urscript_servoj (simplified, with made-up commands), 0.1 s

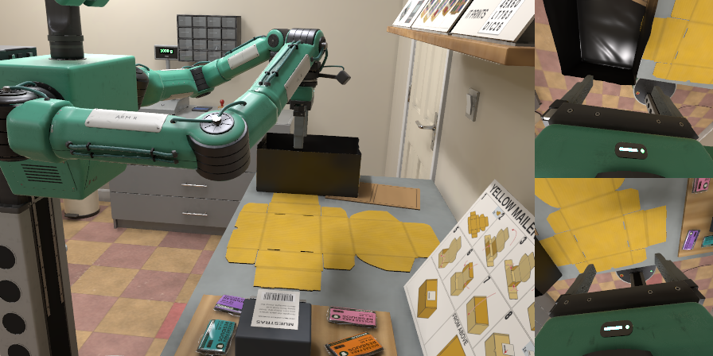R joints 87 4 -63 80 82 -115 73, 590 57 297, 0 0 -100, 0 -100 0, 110. L joints 68 78 -43 106 92 -115 27, 480 507 285, 0 0 -100, 0 -100 0, 110. Torso joints 662. Base. Camera 672 -1046 565, -13 94 -32, 99 15 2
right: servoj([1.5214, 0.0703, -1.1042, 1.3933, 1.4268, -2.0157, 1.2776])
right: rq_move(0)
left: servoj([1.1842, 1.3533, -0.7584, 1.8471, 1.6097, -2.0090, 0.4688])
left: rq_move(0)
set_torso([0.662])
set_base([0.000, 0.000, 0.0000])

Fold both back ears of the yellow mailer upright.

right: servoj([1.5307, 0.1160, -1.1775, 1.3991, 1.4588, -1.9464, 1.2490])
right: rq_move(39)
left: servoj([1.2481, 1.2894, -0.8556, 1.8167, 1.5777, -1.9870, 0.5006])
left: rq_move(28)
set_base([0.000, 0.000, -0.0006])
